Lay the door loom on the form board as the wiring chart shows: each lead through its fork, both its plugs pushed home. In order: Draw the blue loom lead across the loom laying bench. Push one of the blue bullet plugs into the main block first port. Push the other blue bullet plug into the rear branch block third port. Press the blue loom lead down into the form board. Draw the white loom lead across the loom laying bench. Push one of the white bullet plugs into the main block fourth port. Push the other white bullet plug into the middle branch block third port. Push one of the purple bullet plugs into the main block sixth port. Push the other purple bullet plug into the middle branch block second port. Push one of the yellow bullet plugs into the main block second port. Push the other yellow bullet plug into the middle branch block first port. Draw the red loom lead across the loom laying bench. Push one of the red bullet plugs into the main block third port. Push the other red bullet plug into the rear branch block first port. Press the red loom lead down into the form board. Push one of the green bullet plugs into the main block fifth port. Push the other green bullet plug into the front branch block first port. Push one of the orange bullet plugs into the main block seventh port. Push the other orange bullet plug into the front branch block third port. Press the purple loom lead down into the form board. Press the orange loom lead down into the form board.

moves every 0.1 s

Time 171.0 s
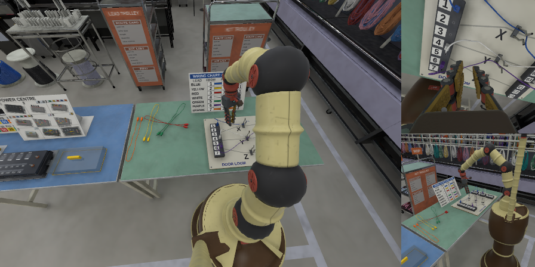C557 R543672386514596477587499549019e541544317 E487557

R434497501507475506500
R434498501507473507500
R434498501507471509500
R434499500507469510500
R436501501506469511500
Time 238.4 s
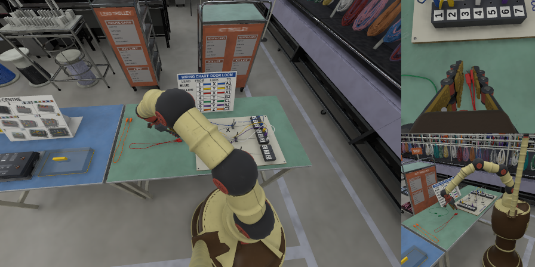C557 R464699381551586503507500400018e485571320 E487557

hold
hold
R502502498500500499500
R503507495500499498500
R504514492500498496500
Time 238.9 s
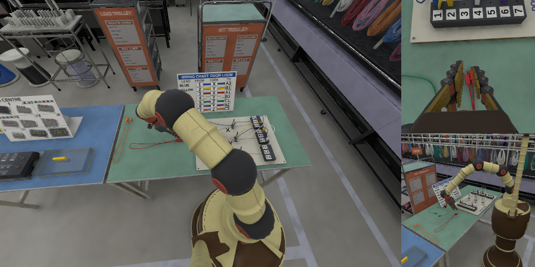C557 R464700381552585503507500400018e484573320 E487557

R504519492501498496500
R503521494
R502518497
R502513500500500500500
R502508502
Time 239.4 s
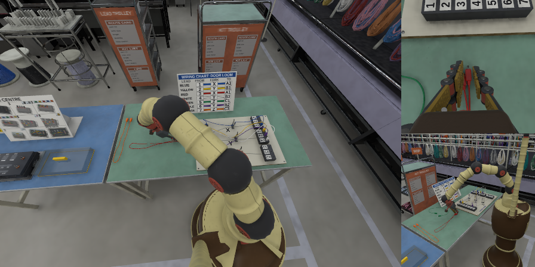C557 R465710379556583505508500400018e480579322 E487557

R500503507
R499502512
R497501517
R497500518
R497496517
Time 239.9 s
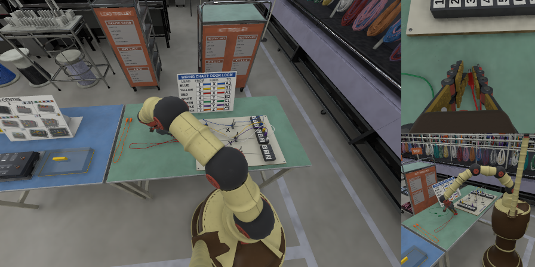C557 R463711385556583504508500400017e479583325 E487557

R498491513500499500500
R494487507500493500500
R490487503501487500500
R489489500501484501500
R492494499500485500500
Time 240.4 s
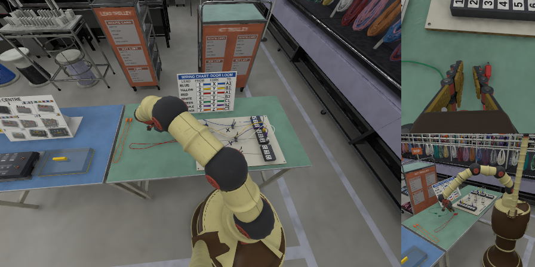C557 R459707389555583513523500403018e479581323 E487557

R496497499500490500500
hold
hold
R501498500
R502498499
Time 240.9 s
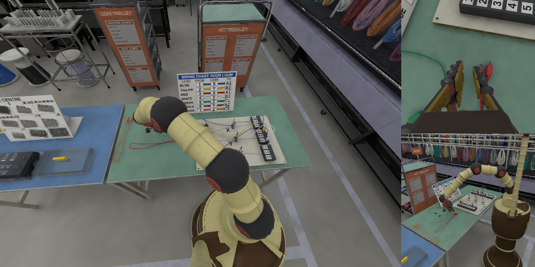C557 R458707389553583517531500405018e479580322 E487557

R506498496500503500500
R512498493500506500500
R520498490500509501500
R526499486500512501500
R528501483500513500500
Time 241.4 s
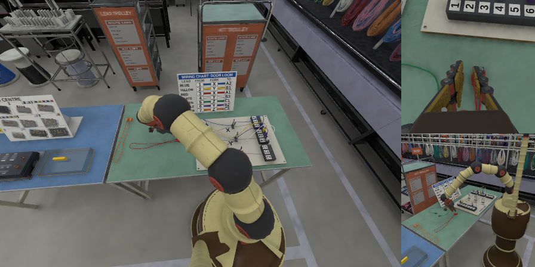C557 R465707386554583511520500402018e482577322 E487557

R524503482500512500500
R516509484500507500500
R508512489500503500500
R504513492
R501509495
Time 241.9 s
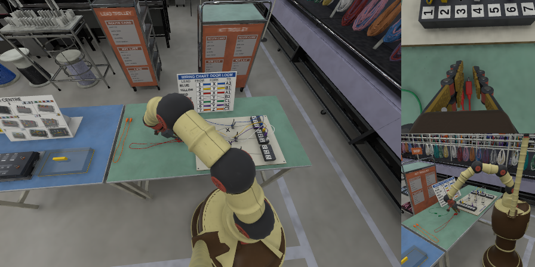C557 R472712379556583505509500400018e483578323 E487557

R498503493
R496499489
R494498486
R492498484
R493498482
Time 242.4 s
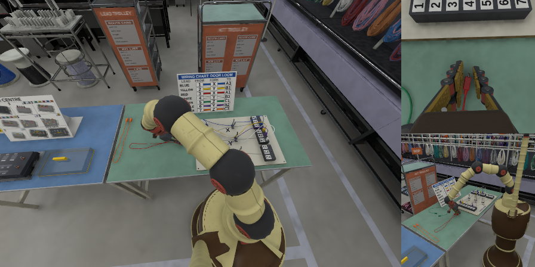C557 R469713374555583505509500400018e481578320 E487557

R495498481
R497494483
R498489488
R496483498
R494483506500499500500
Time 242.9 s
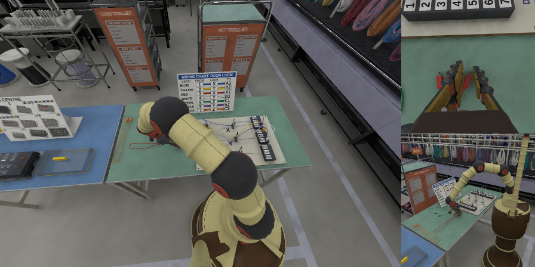C557 R466710368555583505509500400018e481574316 E487557

R491487516500497500500
R489493522500494500500
R488496525500493500500
R489498524500492500500
R492498518500493500500
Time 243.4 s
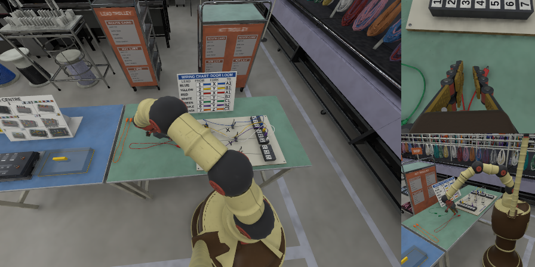C557 R460707378555583510518500402018e479577319 E487557

R496497512501495500500
R499497505
hold
hold
hold
hold
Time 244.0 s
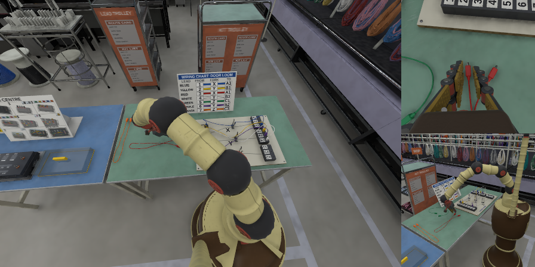C557 R459706382555583513523500403018e479578319 E487557

R501502500500499500500
R501506499500498500500
R501512499
R501513499500499501500
R501512499
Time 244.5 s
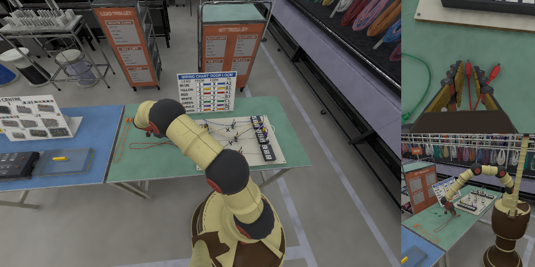C557 R459712382554583514525500403018e478581320 E487557

R501508499
R501504499500500500500
R501501500
hold
hold
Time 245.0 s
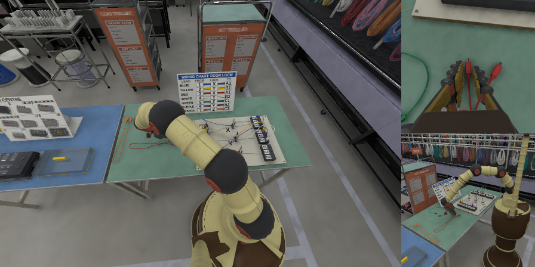C557 R458714382554583514525500403018e477583321 E487557

R502500499500500500482
hold
hold
hold
hold
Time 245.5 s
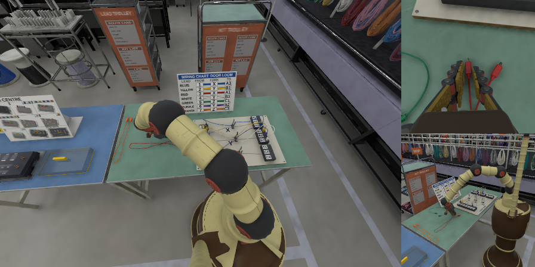C557 R458714382554583514525500403014e477582321 E487557

hold
hold
hold
hold
R503491499
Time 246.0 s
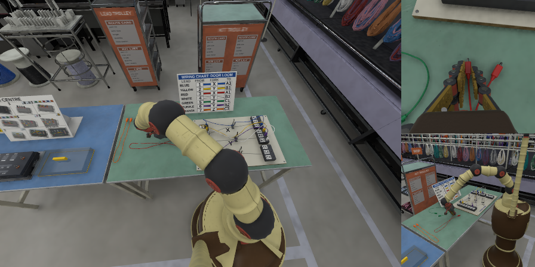C557 R459714382554583514525500403012e477582321 E487557

R503481499
R502465499
R503454497499500502500
R509449489498502507500
R518452480496504514500
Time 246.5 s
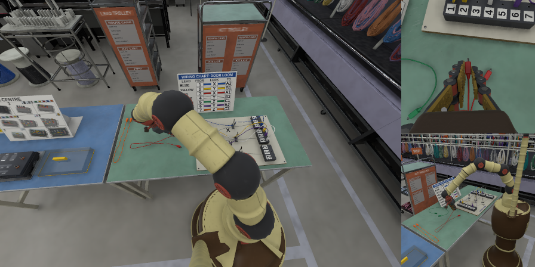C557 R461695379549587512524500403011e484569315 E487557

R527458474494505520500
R531462472493505525500
R532469476493506528500
R530474483493507531500
R528480494493507532500
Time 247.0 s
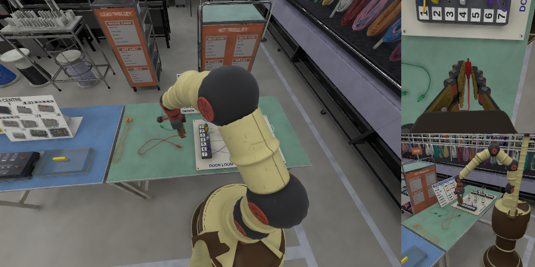C557 R474679368503600500514500401011e513544302 E487557

R527484502494507534500
R527487507496508535500
R530488509497508535500
R535491510498507533500
R540495513499506531500
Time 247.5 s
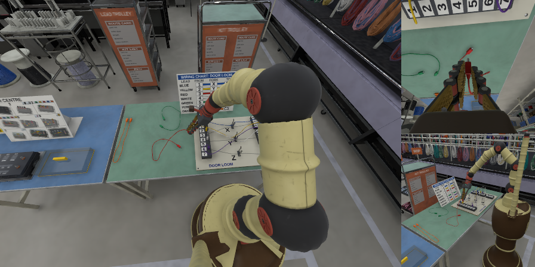C557 R489674372447585498502499400011e535541298 E487557

R546503519500506528500
R550510523501506524500
R550517525501505521500
R547521523501504517500
R539528519501503513500
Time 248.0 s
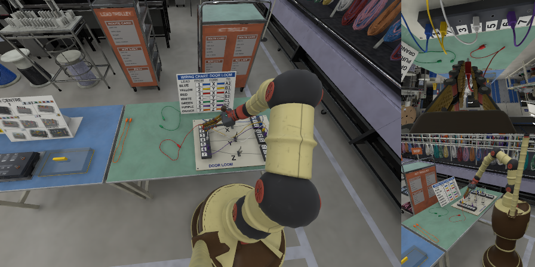C557 R512681383419559504494499400011e553555315 E487557

R530533514501502509500
R516534507501502505500
R505531502500501502500
R499522498
R498512498
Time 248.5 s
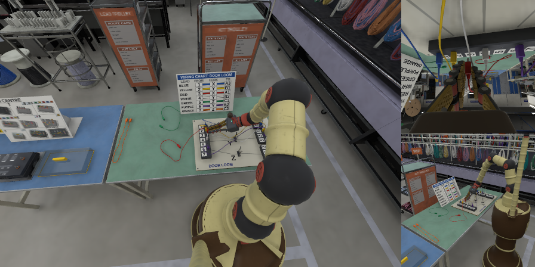C557 R518696385415553506493499400011e562570327 E487557

R500504499
hold
hold
hold
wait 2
R498498498
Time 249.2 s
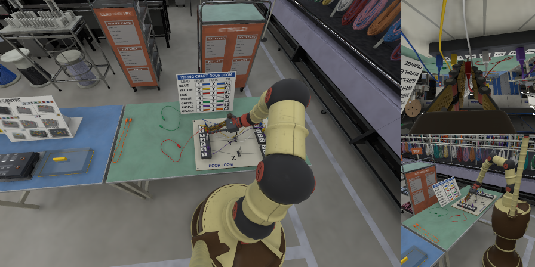C557 R518697385416553506493499400011e562571328 E487557

R497499498
Re500496510
hold
hold
Re500499506
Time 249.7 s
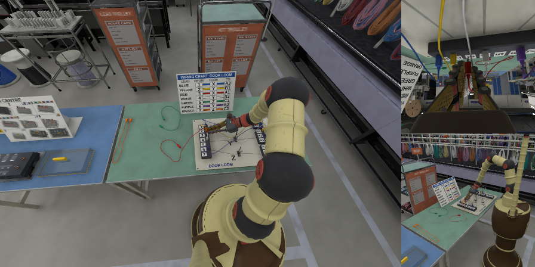C557 R517697385416553506493499400011e562570329 E487557

hold
hold
R500502497
R499505496
R498507496
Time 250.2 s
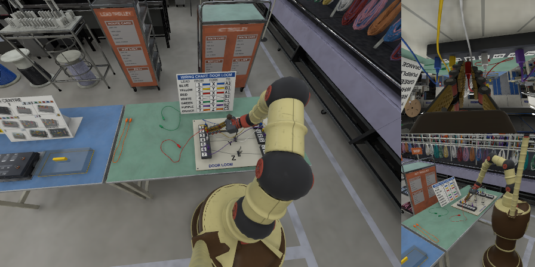C557 R517699385415553506493499400011e562571330 E487557

R496506498
R497504499
R499503499
hold
hold
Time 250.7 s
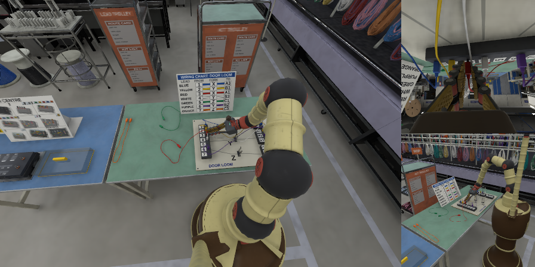C557 R517701385415553506493499400011e562573331 E487557

hold
R500501499
R499502499
R498504499
R498506499
R497507499
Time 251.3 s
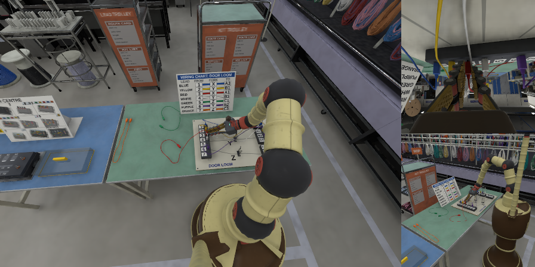C557 R516702385415552506493499400011e562574333 E487557

R497509499
R496510499
R496509499
R496511499
R499499500500500499500
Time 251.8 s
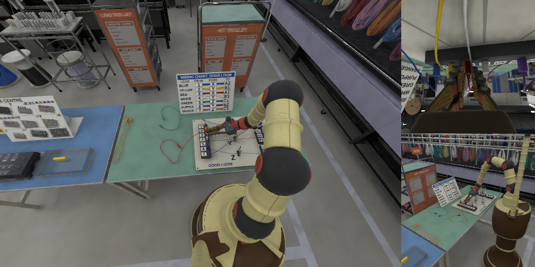C557 R516703386414551506493500400011e562576335 E487557

R499499499
hold
hold
hold
hold
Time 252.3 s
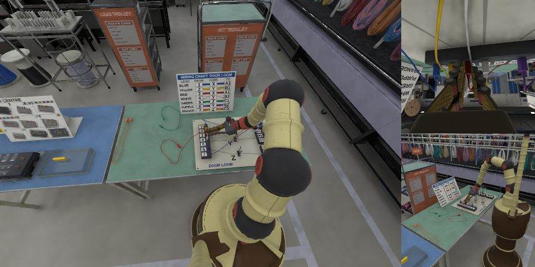C557 R516703385415552505493499400011e563575333 E487557

R499500499500501498500
hold
hold
hold
R500499499500500500500
hold
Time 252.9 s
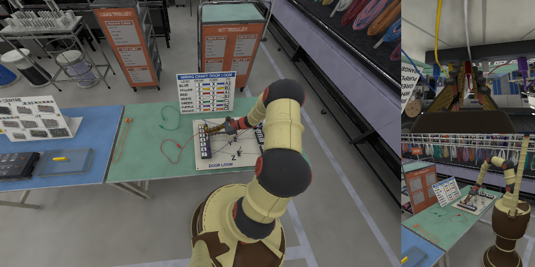C557 R516703385415553506493499400011e562574333 E487557

hold
hold
R500498499500500500500
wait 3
R500498499500500500510
R500498499500500500507
hold
hold
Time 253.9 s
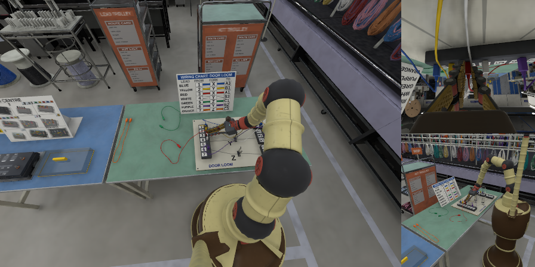C557 R516703385415553506493499400013e563574332 E487557

hold
hold
R501499498
R507497498501500499500
R514494498
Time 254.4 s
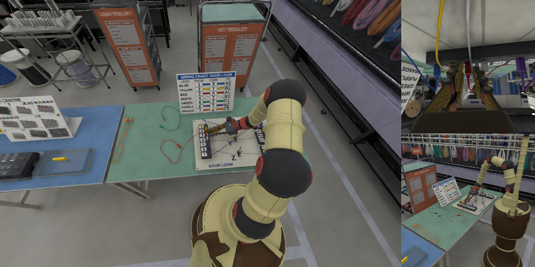C557 R518703384416553506493500400019e563574332 E487557

R522484498
R524474497500501499505
R510461497500502495500
R491454495499503490500
R476451495499505484500
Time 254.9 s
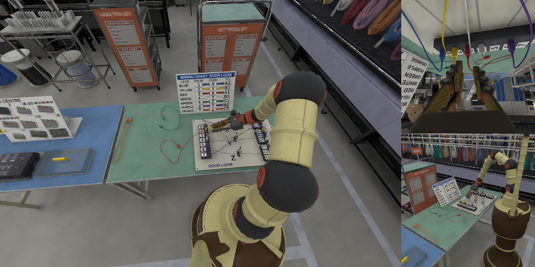C557 R522686383421561509488500401022e561561321 E487557

R470456493497507480500
R467466493496508478500
R464477493495508476500
R462485492494508475500
R462488492494509475500
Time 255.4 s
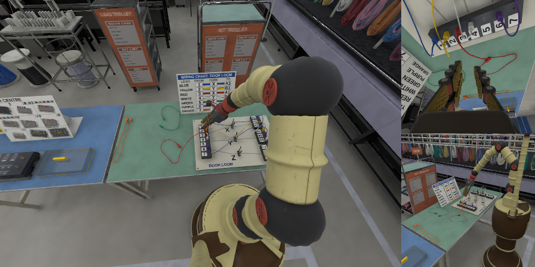C557 R505673381455588512474500403024e542539300 E487557

R464492492494509477500
R465495493493509478500
R466500492492509478500
R465504493491509478500
R465511492490510477500
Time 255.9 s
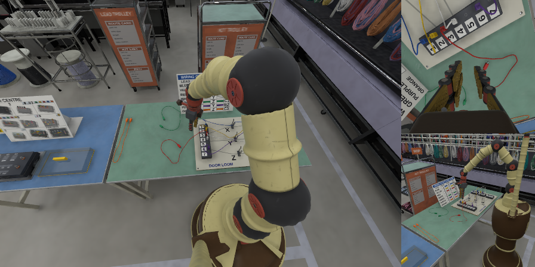C557 R487673377495600502460500409024e525536301 E487557

R464519491489510476500
R465527490489510477500
R467531491489509479500
R472533492489508482500
R476534492490507485500
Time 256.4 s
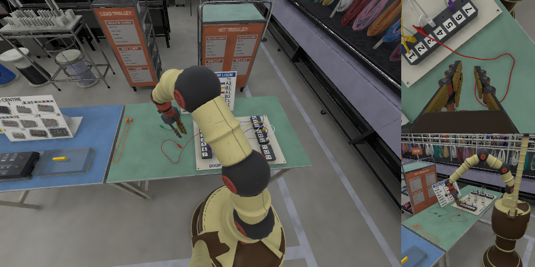C557 R470688374531593481446501416024e500555319 E487557

R479534493491507487500
R481533493491506488500
R485527495493505491500
R490520496495503494500
R496510497
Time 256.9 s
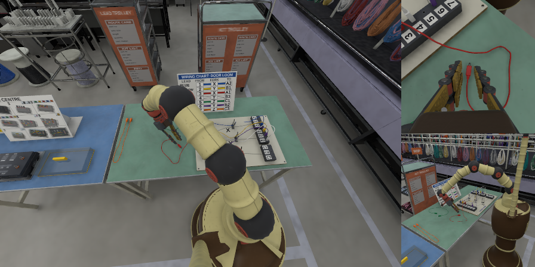C557 R462702371545583466439500421024e485578330 E487557

R500503498
R502499498500500500500
R501498499
hold
hold
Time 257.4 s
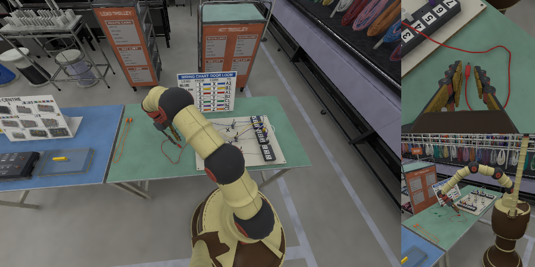C557 R461703371545583466439500421024e483580331 E487557

hold
R502498499
R503498500
R503498500
hold
hold
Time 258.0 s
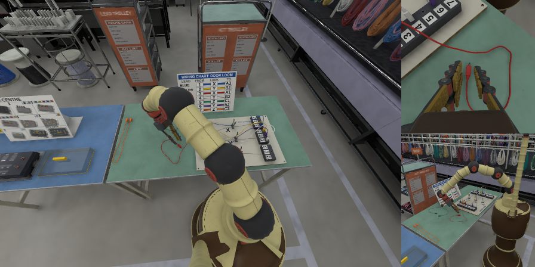C557 R462703371545583466439500421024e483579331 E487557

R502502499500501501500
R503508499500502501500
R504516499
R503521499500502500500
R502519498
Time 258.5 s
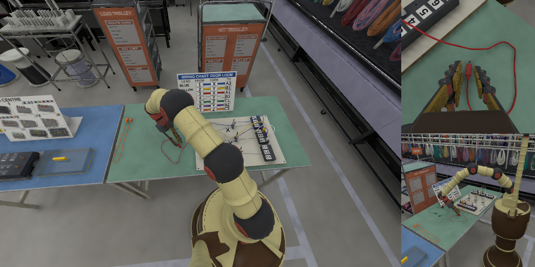C557 R462710371544583464437500423024e483583333 E487557

R502514498
R501507499
R501503499
hold
hold
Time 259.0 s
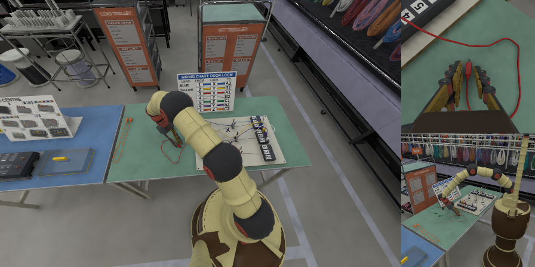C557 R462713371544583465437500423024e482586335 E487557

R500501500
R500501501500500501476
hold
hold
R499501500
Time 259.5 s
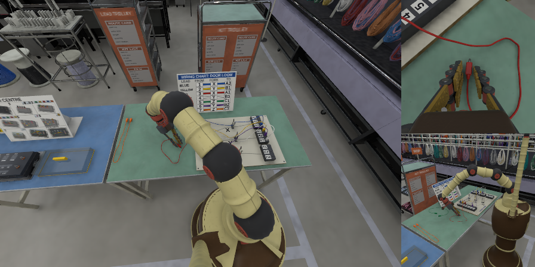C557 R462713372544583464436500423020e482587335 E487557

hold
hold
hold
hold
hold
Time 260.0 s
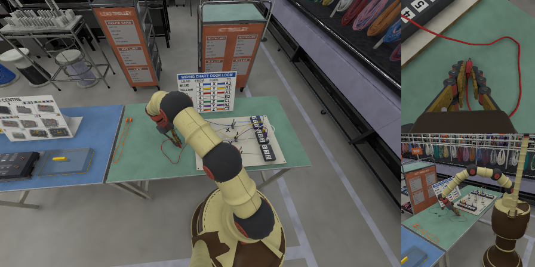C557 R462714372543583465437500423012e482586335 E487557

R501500498
hold
hold
R501492498
R501482498
R502467499
